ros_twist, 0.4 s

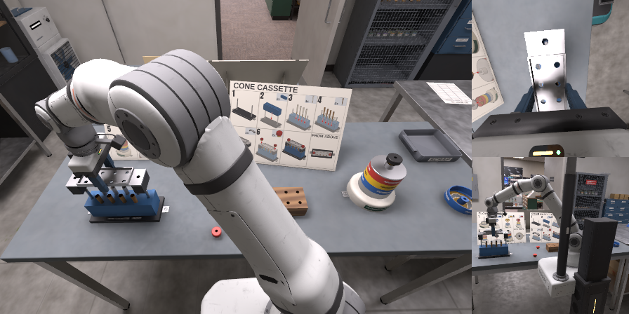R 413 474 176, 0 0 -100, -100 4 0, 56. Base. Camera 3 145 684, 68 -4 -73, -6 -100 0

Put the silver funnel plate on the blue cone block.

twist: {linear: {x: 0.000, y: -0.001, z: -0.013}, angular: {x: 0.00, y: 0.00, z: 0.00}}
gripper: {position: 0.043}
cmd_vel: {linear: {x: 0.000, y: 0.000}, angular: {z: 0.000}}
